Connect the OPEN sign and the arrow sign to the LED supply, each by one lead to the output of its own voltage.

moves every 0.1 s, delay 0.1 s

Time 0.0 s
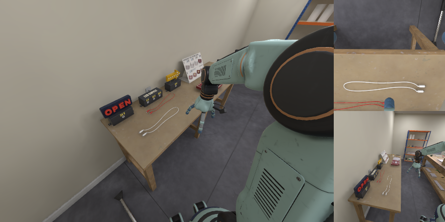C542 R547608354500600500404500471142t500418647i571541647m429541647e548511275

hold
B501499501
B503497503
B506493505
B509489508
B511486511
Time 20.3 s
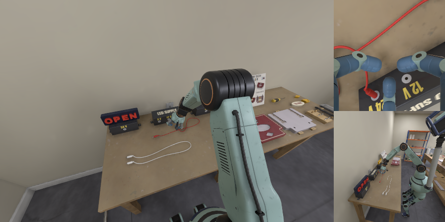C542 R514657386475595520427468560024t500480633i517510633m482510633e539536313

R484500494500481501500
R483500494500482500500
R483500494500482500500
R483500493500481501500
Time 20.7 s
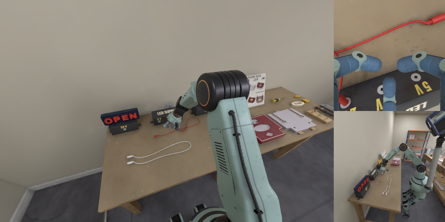C542 R507657383470595512413468537024t500480633i517510633m482510633e537538314

R484500493500482501500
R483501493500482500500
R483500494500481500500
R483500494500481501500
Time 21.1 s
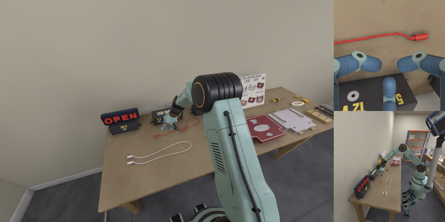C542 R499658380467594503406467511024t500480633i517510633m482510633e534540315

R483501494500482501500
R483501494500482500500
R483500494500482500500
R484500493500482500500
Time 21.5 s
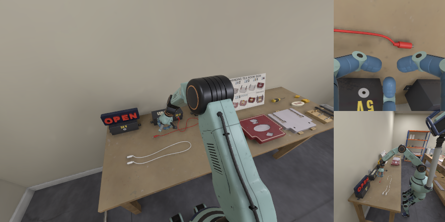C542 R492658377467594494407467484024t500480633i517510633m482510633e531543317

R485500494500483501500
R488500496500488501500
R493500497500493500500
R497500498500496500500
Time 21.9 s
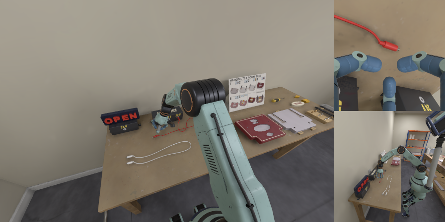C542 R486658374469594486414466463024t500480633i517510633m482510633e527546318

hold
hold
Rt500506503
Rt500510505
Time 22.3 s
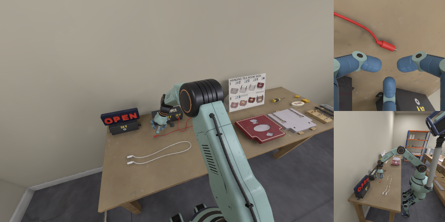C542 R485658374469594485415466460024t500480633i517510633m482510633e527546318

Rt500517497
Rt500521488
Rt500521486
Rt500519485
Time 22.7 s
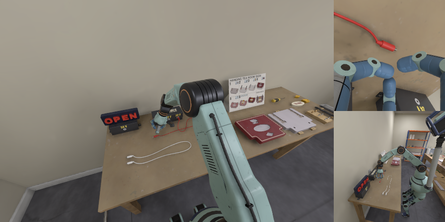C542 R485658374469594485415466460011t500501628i517510633m482510633e527546318

Rt500517483
Rt500516482
Rt500512485
Rt500507491
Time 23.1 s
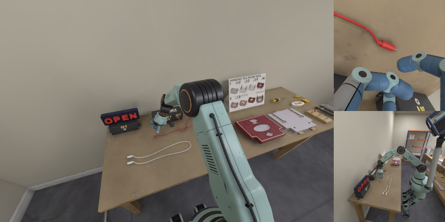C542 R485658374469594485415466460026t500523608i517510633m482510633e527546318

hold
hold
R500505500500501500500t500500498
R501512500500502500500t500500499
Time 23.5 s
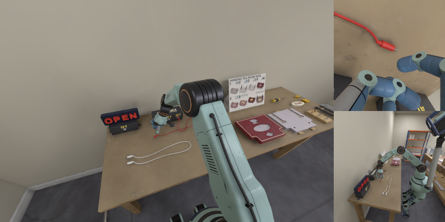C542 R485658374469594486415466460029t500528601i517510633m482510633e527546318

R502522500500503500500
R503529500500504500500t500500501
R503529500500503500500
R502524500500502501500t500499499
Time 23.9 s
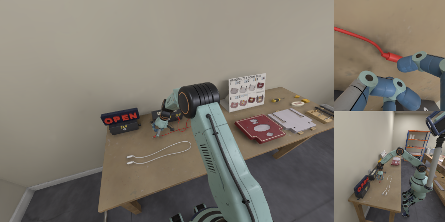C542 R486668374469594487413466464029t500528601i517510633m482510633e526550321

R501517500t500499499
R500511500t500499499
R500505500t500500498
hold
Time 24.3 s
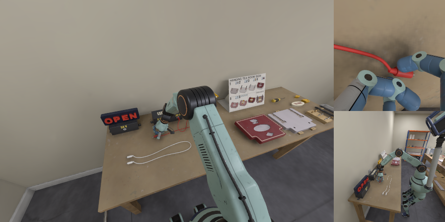C542 R486675374468594487413465465029t500527600i517510633m482510633e526555323

Rt500500499
R500500500t500500501
Ri497498501m503498501
Rt500501502
Ri495497499m505497499
Rt500500498i495497498m505497498
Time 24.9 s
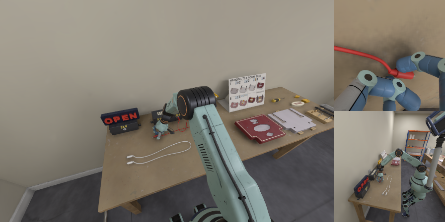C542 R486675374468594487413465465026t500527600i515509633m484509634e526555323

Rt500499499i495498497m505497497
Rt500499499m503498498
Rt500499499i498499499m502499499
Rt500500499
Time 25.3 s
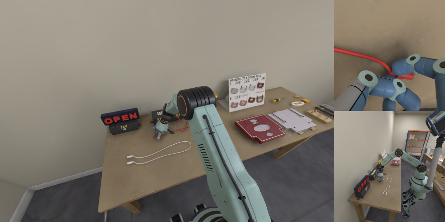C542 R486675374468594487413465465018t500527599i510506631m489506631e526555323

Ri498499499m502499499
Rt500500501i497499499m503498499
Ri497499498m503498498
Rt500501502
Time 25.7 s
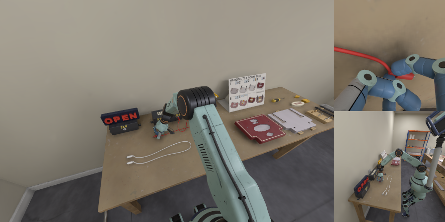C542 R486675374468594487413465465017t500527598i510505631m490505631e526555324

Rm503500499
R500499500t500500498
R500493500
R500484500
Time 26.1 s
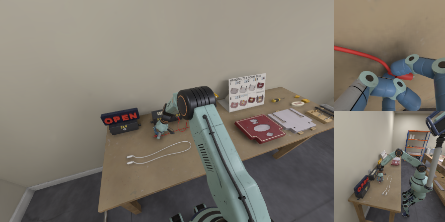C542 R486675374468594487413465465017t500528600i510505631m490505631e526555323

R497471499500503500500
R493464498500506499500
R486472496500510499500
R480487493500515500500
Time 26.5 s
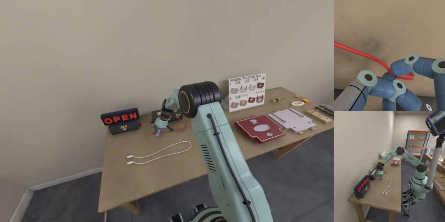C542 R485663374468594489411466469017t500527597i510505631m490505631e526547319

R478495493500518500500
R478499492500518500500
R478500493500518501500
R477501493500518501500
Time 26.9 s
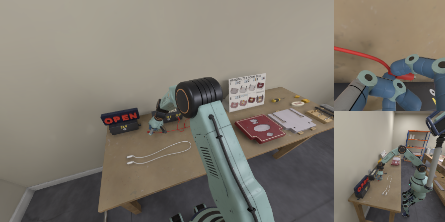C542 R476660371467594497406466492017t500527597i510505631m490505631e523543314

R477501492500518500500
R477500492500518500500
R478500492500517500500
R478500493500518500500
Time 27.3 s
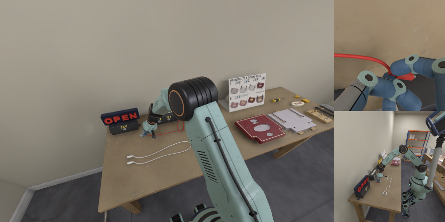C542 R465660368467594506408466519017t500527597i510505631m490505631e518541310

R477500493500518500500
R477500492500518500500
R477501492500518500500
R477501492500519500500
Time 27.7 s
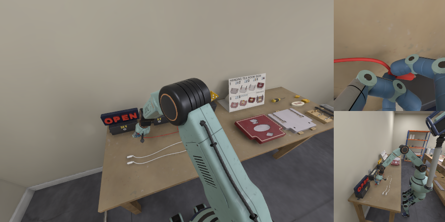C542 R456660365470594515416466542017t500527597i510505631m490505631e512541306

R477500493500519500500
R477500493500518500500
R477500493500518500500
R478501493501519500500
